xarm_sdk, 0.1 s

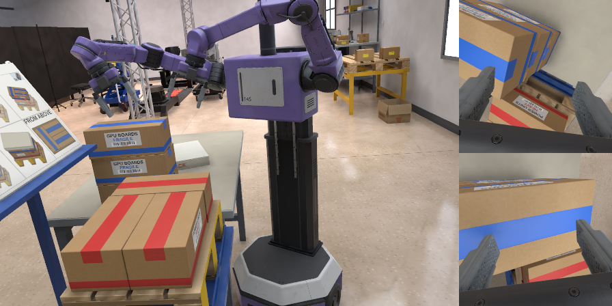R 549 -301 359, -25 30 -92, -59 70 39, 94. L 416 -137 358, 25 -30 -92, -59 71 -39, 94. Base. Camera 1322 711 565, -76 -57 -32, -57 82 -9
right.set_servo_cartesian([549.3, -300.9, 359.4, 156.9, 0.2, -140.0])
right.set_gripper_position(850)
left.set_servo_cartesian([415.6, -137.2, 357.5, -156.9, -0.1, -140.3])
left.set_gripper_position(850)
base.move(0.0, 0.0, 0.0)

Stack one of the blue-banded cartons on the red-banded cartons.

right.set_servo_cartesian([548.2, -301.0, 359.9, 157.0, 0.2, -140.0])
left.set_servo_cartesian([414.5, -137.7, 357.9, -156.8, 0.0, -140.3])
base.move(48.2, -1.4, -3.7)
